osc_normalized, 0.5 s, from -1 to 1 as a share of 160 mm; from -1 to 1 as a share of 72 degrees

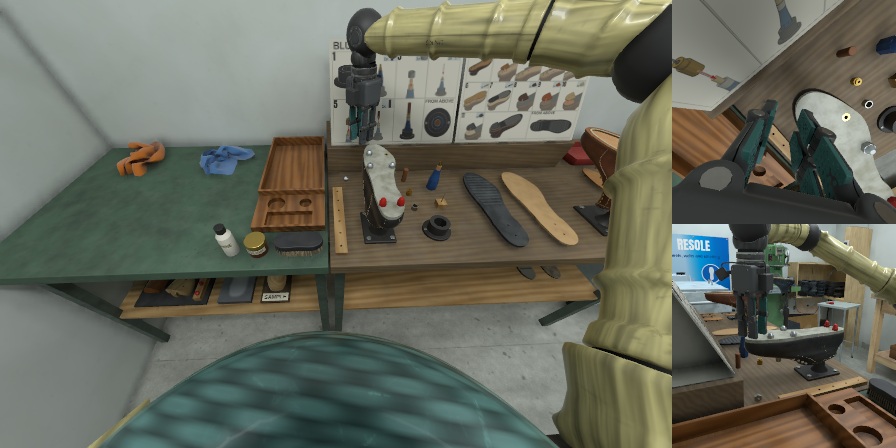R 783 21 177, -2 -5 -100, -69 -72 5, 28. Camera 128 10 501, 66 9 -75, 13 -99 0

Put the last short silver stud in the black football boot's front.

[-0.044, 0.247, -0.415, -0.187, -0.156, -0.560, 0.51]
